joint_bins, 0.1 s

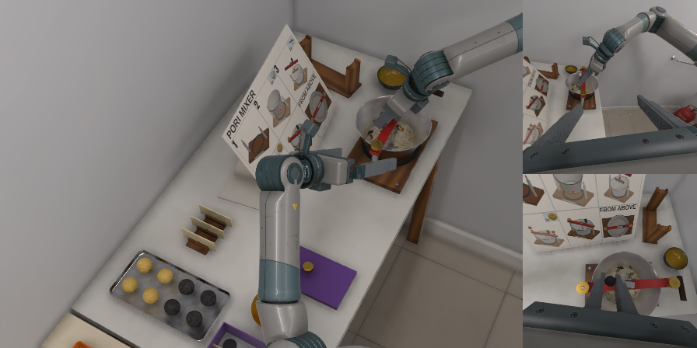R joints 105 43 -117 101 74 -58 -117, 723 -267 161, 43 1 -90, 3 -100 0, 22. L joints 66 26 -42 94 -74 81 -11, 610 -13 334, -14 -84 -52, -92 -9 39, 128. Torso joints 714. Base. Camera 130 751 1448, 44 -43 -79, -74 -67 -5

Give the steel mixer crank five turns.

128 128 128 128 128 128 128 36 128 128 128 128 128 128 128 255 128 128 128 128
